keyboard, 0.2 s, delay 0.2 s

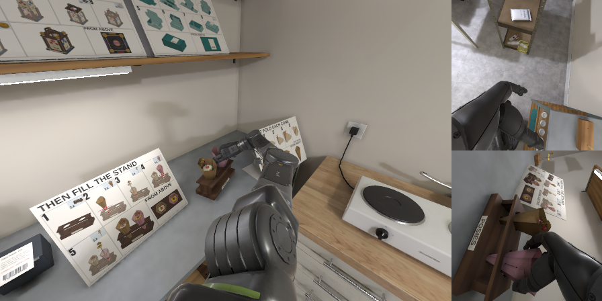R -20 517 762, -43 70 58, -82 -3 -57, 68, tips 15 0 125, 23 82 125, 5 84 126, -10 41 61, -21 40 55. L -468 331 -399, -35 66 66, 21 -64 74, 96, tips 15 12 123, 23 -104 125, 7 -106 126, -10 -41 66, -21 -39 60. Base. Head -76 31. Camera 652, 0 52 85, 100 0 0

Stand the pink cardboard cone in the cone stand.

R> z2 thumb -1 -3 0 index 0 2 0 middle -2 3 1
